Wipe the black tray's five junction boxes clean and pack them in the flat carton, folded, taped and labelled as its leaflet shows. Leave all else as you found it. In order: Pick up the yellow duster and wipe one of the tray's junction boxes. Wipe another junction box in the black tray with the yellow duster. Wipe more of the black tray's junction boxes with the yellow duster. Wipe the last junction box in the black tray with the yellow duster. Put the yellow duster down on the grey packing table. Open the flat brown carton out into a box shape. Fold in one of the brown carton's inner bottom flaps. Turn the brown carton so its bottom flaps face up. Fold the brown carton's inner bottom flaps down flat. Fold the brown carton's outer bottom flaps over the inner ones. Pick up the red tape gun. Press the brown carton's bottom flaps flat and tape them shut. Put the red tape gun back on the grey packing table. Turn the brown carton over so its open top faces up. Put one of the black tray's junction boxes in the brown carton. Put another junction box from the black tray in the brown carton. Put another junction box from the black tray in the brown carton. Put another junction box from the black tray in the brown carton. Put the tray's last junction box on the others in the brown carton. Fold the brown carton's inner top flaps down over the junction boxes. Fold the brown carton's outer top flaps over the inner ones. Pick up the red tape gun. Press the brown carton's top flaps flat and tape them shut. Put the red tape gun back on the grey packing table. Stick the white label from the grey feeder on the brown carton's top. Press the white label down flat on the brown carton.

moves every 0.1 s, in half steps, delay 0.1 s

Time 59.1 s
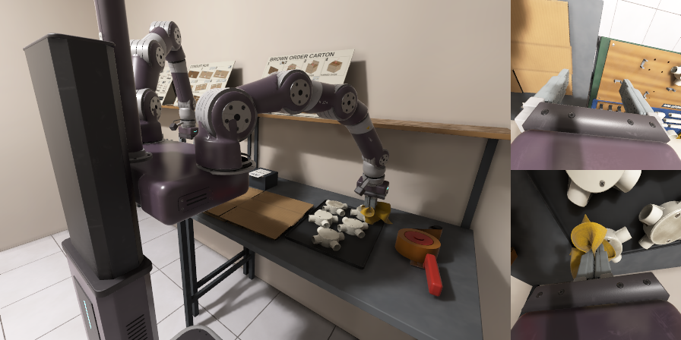C517 R608601452518596521423501563007e550503412 L422569519500600500423500564094e417451483

R513512528
R489512534
R468510533
R454510513
R450512485
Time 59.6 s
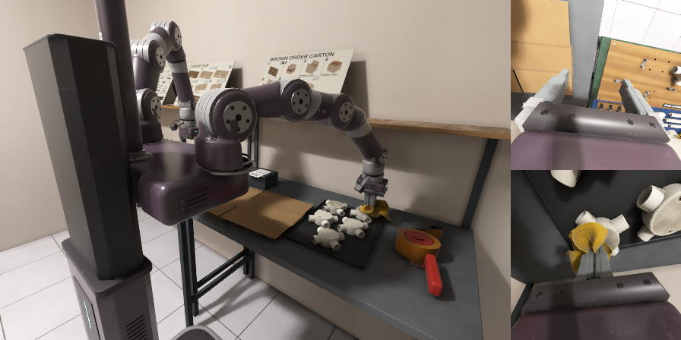C517 R609601459518596521423501564007e549508416 L423569519500600500423500564094e417452484

R461512462
R481512448e510472480 Le501500498
R509512448
R533512459
R544512487
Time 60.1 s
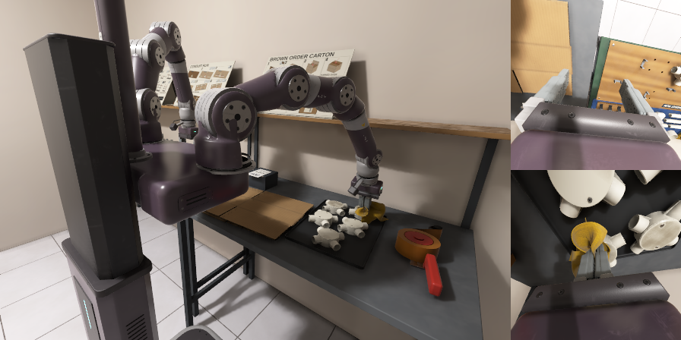C517 R603601451519596522423501564007e550498413 L422569519500600500423500564094e417452483

R545510511
R528506532
R506504545
R484498543
R463496531
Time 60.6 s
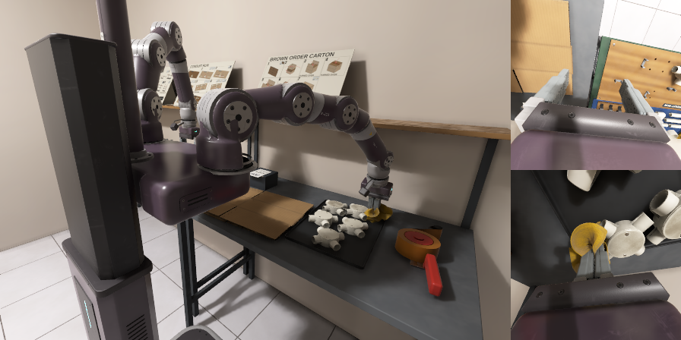C517 R612603455517596521423500563007e551510414 L423569519500600500423500564094e417452483

R452496507
R451498481
R468498462
R489498451
R515500454
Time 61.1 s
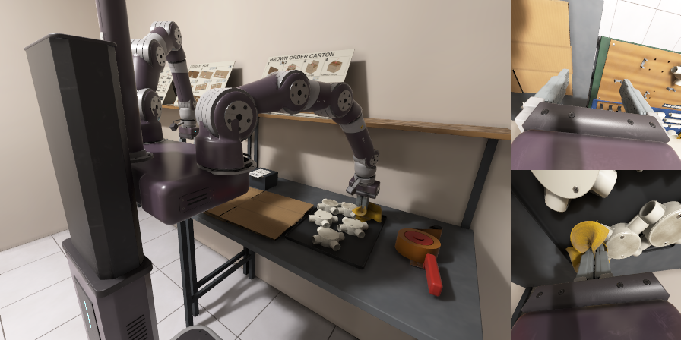C517 R602602456519596521423501564007e548500415 L423569519500600500423500564094e417451483

R534498466
R544498491
R544498513
R526500533
R503498542
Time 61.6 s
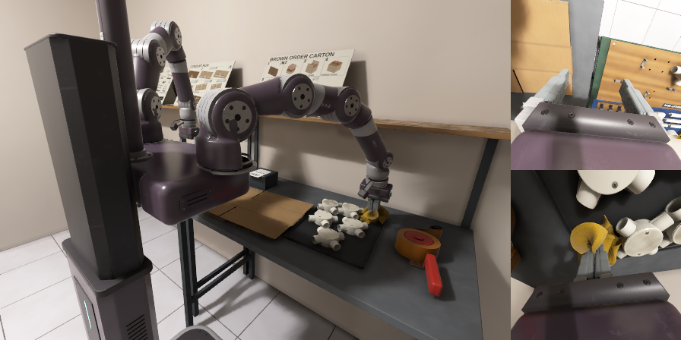C517 R611602450517596521423500564007e552505411 L423569519500600500423500564094e417451483

R480498535
R467496519
R466496500
R472498485
R483498487
